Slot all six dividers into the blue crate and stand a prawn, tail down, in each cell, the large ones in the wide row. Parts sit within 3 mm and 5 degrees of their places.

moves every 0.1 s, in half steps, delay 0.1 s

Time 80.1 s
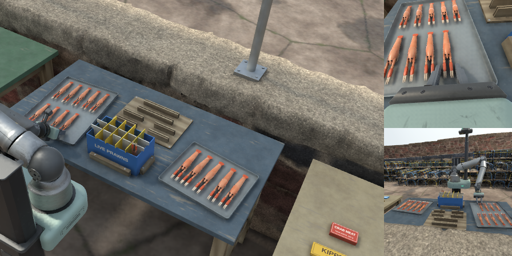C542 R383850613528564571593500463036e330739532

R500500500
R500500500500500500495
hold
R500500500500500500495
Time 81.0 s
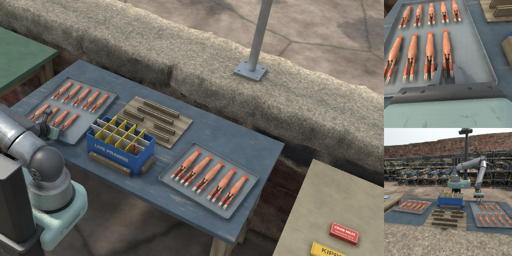C542 R383849612528564571593500463025e330739532

R515418493496500501500
R527406487490502504500
R538408481480502509500
R542416477471502513500
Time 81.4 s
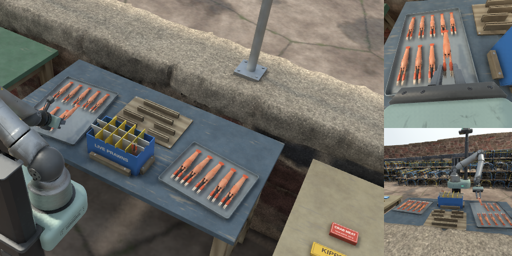C542 R387831610526569568593500463025e339720529

R546422475466502515500
R550426471464502515500
R555428469464504515500
R557430469465504516500
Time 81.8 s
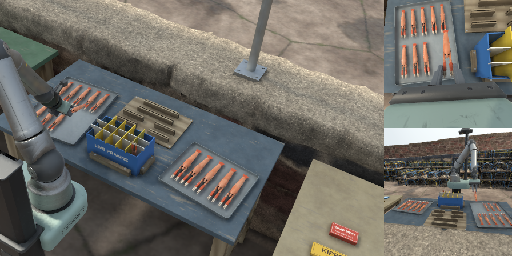C542 R398814604519586547592501462025e369692526

R559432465465502516500
R562432465464502515500
R562436465464502515500
R564440465462502516500
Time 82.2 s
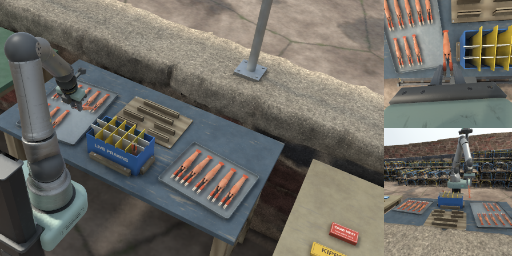C542 R411798596509597522591501460025e396680518

R567442462464502518500
R567442462465502516500
R570444462464502515500
R573448462464502515500
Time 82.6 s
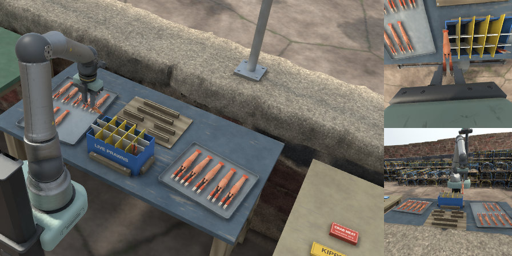C542 R426785588496600496591502458025e405679516

R576454459464502515500
R577456458463502515500
R581462459464502515500
R583470457464502515500
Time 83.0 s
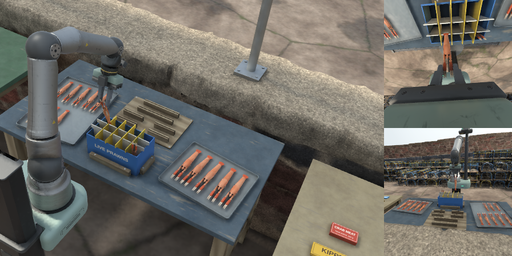C542 R443775579485594469590501457025e409682525

R581490459465502513500
R573510462468502513500e532542573
R550528474478502509500e524538559
R527536487490500504500
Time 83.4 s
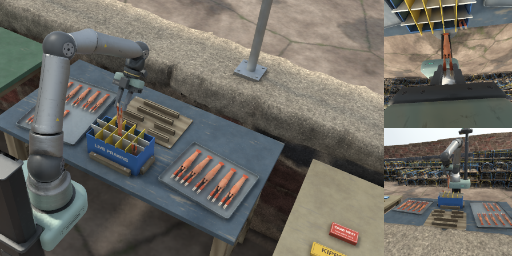C542 R460774570474581448589499455025e416689539

R508528494496500501500
R501516499
hold
R500502500
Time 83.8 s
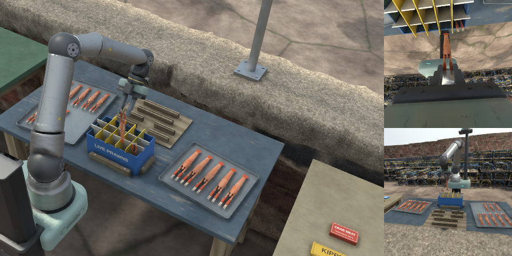C542 R462779569473579445589499455025e418693545

hold
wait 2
R500488500504500499500
R501478499508500497500
R500490497510500496500
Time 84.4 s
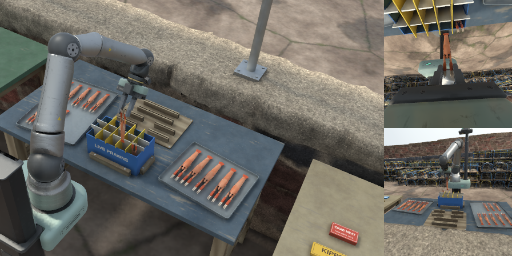C542 R462778569474580446589499455025e418693544

R500510500507500496500
R501514501506500497500
R501510501
hold
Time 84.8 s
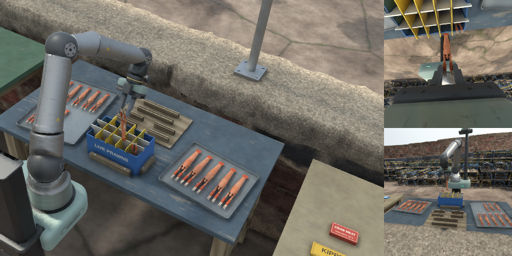C542 R462778569476584451589499455025e417690541

hold
hold
hold
hold
R500522500
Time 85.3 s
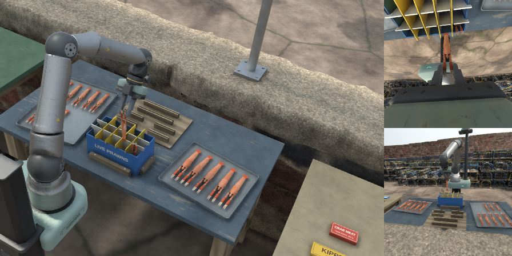C542 R462779569476584451589499455025e417690541

R500548500
R501570501497498500500
R500582503496498501500
R500590503
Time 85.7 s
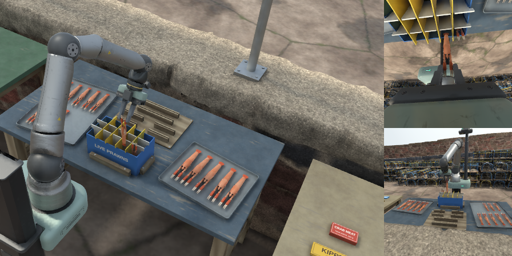C542 R462788569476583450589499455025e419694545

R503592503e509544548
R501584501e508542544
R499572501
R500550500
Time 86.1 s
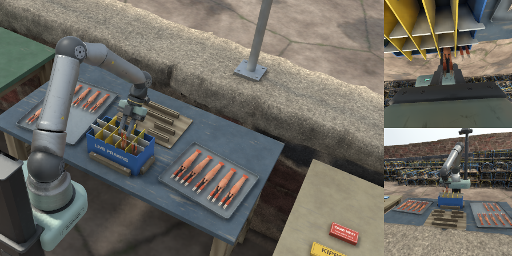C542 R462808569475582449590499455025e421703556

R500528500
R500516500
R500508500
hold
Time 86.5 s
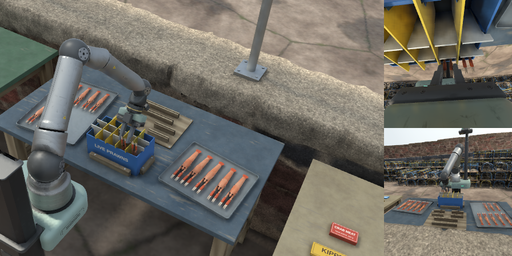C542 R462816569476583449590499455025e422707559

R500500500
hold
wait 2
R503500500500498503500
R503500500500496503500
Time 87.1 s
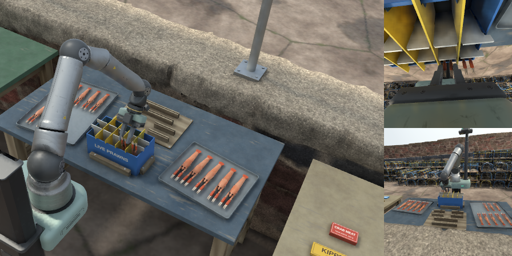C542 R462816569476583449590499456025e422707559

R503500500
hold
hold
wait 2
R500500500500500500511
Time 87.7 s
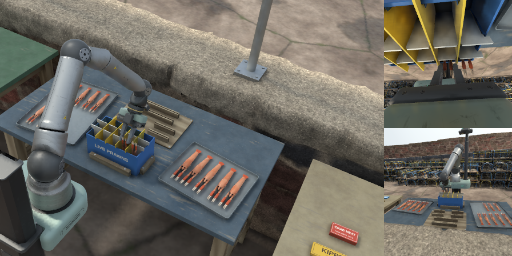C542 R463816569476582449590500457025e423707559

hold
hold
hold
hold
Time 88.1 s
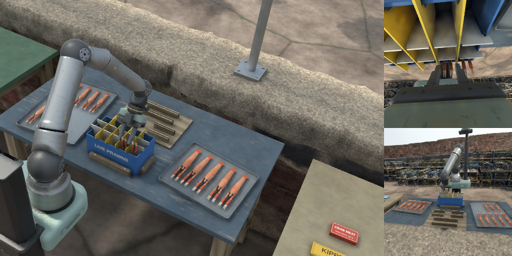C542 R463816569476582449590500457036e423707559

hold
hold
hold
hold
R503476506
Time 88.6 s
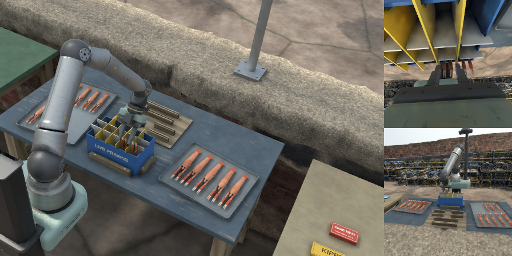C542 R463816569476582449590500457036e423707559

R506450514
R500434520504500499500
R486432523508498497500
R460448530517498491500
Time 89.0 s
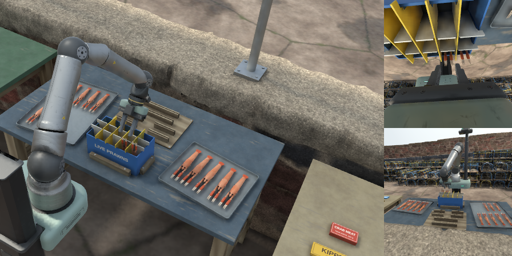C542 R463805573476584451590500457036e422703556

R437472539527498487500e447450449
R422494544531496482500
R417508543532496481500
R419520541532496481500
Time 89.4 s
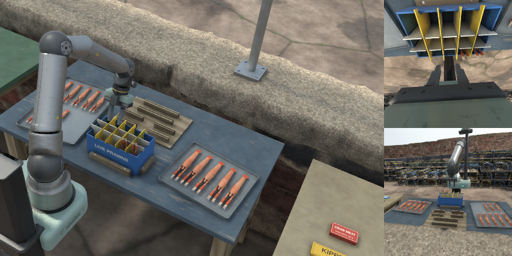C542 R449800581487594468591499460036e412693545

R420524540532496481500
R420528540531496480500
R422530538531498480500
R422534538531498480500
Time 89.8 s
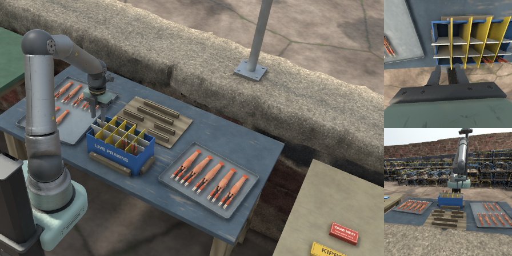C542 R431806590503600491592494461036e402687535

R420536537532498478500
R420536537534498480500e422514492
R423536537532498481500
R423538537534498482500
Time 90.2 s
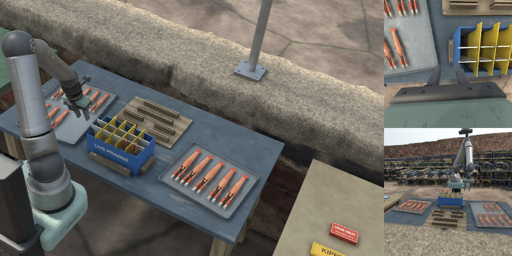C542 R413814598518597516591489460036e388688532

R423540537535500484500
R424540535535498484500
R423540534535496487500
R424540533535494492500
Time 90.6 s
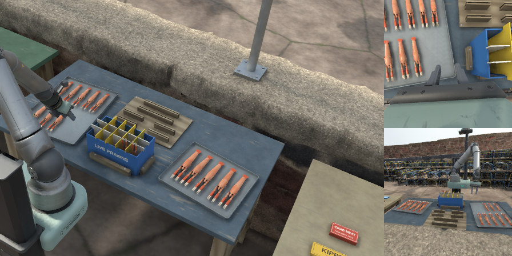C542 R396823606530587540590488459036e362699531

R427542532537492496500
R430544532535488498500
R433544530534486499500
R444542524525488500500
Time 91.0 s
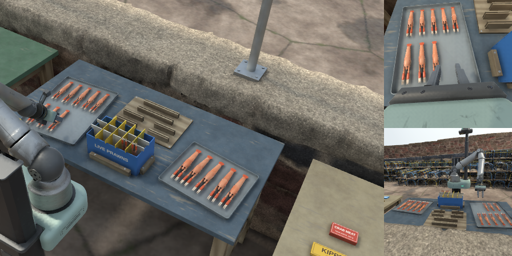C542 R380832613528572564593496463036e340717526

R456540516517492500500
R475530509
R490516502
R499506501
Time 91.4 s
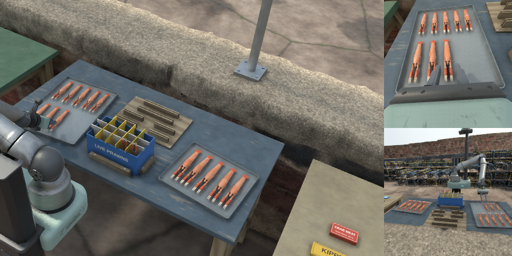C542 R372839616525564572594500467036e329731524

R500502500
hold
hold
hold
R500516500
